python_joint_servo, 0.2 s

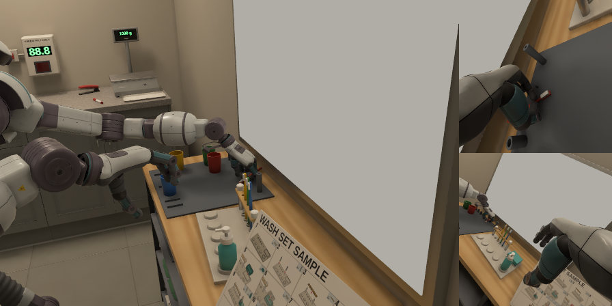R joints -33 77 71 132 94 -37 -2, 567 -374 348, 39 25 -89, 76 46 46, 85, tips 21 5 153, 33 111 155, 9 111 154. L joints 81 43 -53 70 65 -50 -28, 922 364 10, 17 20 -97, -76 65 0, 0, tips 24 -44 133, 27 -68 135, 9 -55 84. Torso joints 438. Base. Camera 613 -1239 762, 14 92 -36, 98 -17 -5
right.servo_j([-0.577, 1.341, 1.234, 2.301, 1.649, -0.647, -0.043])
right.gripper.move(0.085)
right.move_thumb(0.021, 0.005, 0.153)
right.move_index(0.033, 0.111, 0.155)
right.move_middle(0.009, 0.111, 0.154)
left.servo_j([1.409, 0.755, -0.927, 1.221, 1.138, -0.881, -0.491])
left.gripper.move(0.000)
left.move_thumb(0.024, -0.044, 0.133)
left.move_index(0.027, -0.068, 0.135)
left.move_middle(0.009, -0.055, 0.084)
torso.move(0.438)
base.move(0.000, 0.000, 0.000)

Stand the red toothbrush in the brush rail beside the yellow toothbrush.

right.move_thumb(0.022, 0.005, 0.153)
right.move_middle(0.009, 0.112, 0.154)
left.servo_j([1.411, 0.756, -0.927, 1.225, 1.136, -0.884, -0.488])
left.move_thumb(0.025, -0.052, 0.130)
left.move_index(0.028, -0.062, 0.132)
left.move_middle(0.009, -0.055, 0.081)
